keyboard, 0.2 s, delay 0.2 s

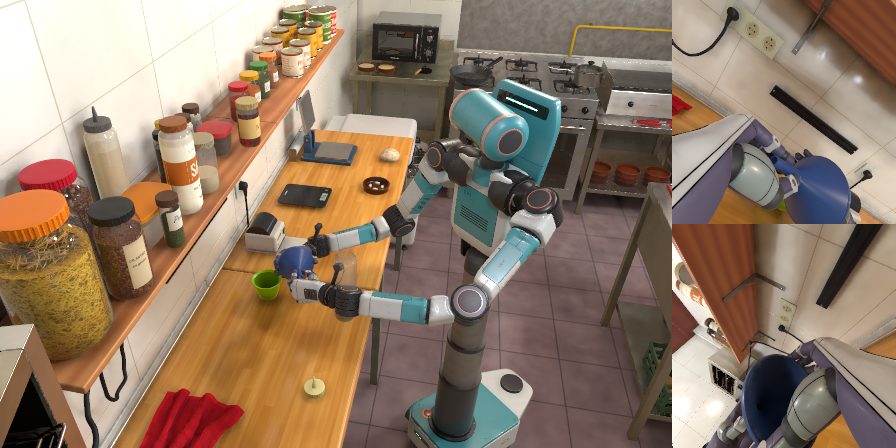R -132 1099 1385, 19 -30 -93, -98 -9 -17, 93, tips 16 -13 120, 21 108 116, 4 107 121, -13 108 118, -28 100 99. L -115 1075 1300, -21 25 95, 97 -4 22, 9, tips 16 -34 122, 22 -58 122, 4 -57 122, -13 -52 120, -28 -55 107. Camera 1347, 0 57 82, 100 0 0

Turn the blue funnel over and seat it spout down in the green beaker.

R> x2 L> x9 thumb -2 20 8 index 1 -10 3 middle 1 -4 2
